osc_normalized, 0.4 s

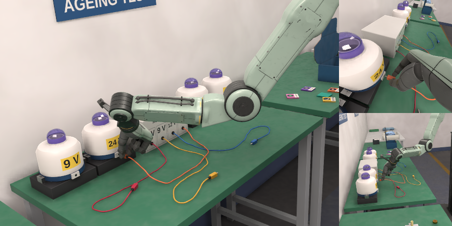R 647 274 864, 44 15 -88, -1 -99 -17, 2, tips 21 40 149, 22 68 150, 8 54 78, -13 51 69. Base. Camera -345 1058 1446, 66 -67 -34, -73 -68 -8

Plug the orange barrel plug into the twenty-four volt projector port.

[0.053, 0.000, 0.001, 0.000, 0.000, 0.000, 1.00, 0.000, 0.000, 0.000, 0.000, 0.000, 0.000, 0.000, 0.000, 0.000, 0.000, 0.000, 0.000, 0.000, 0.000, 0.000]
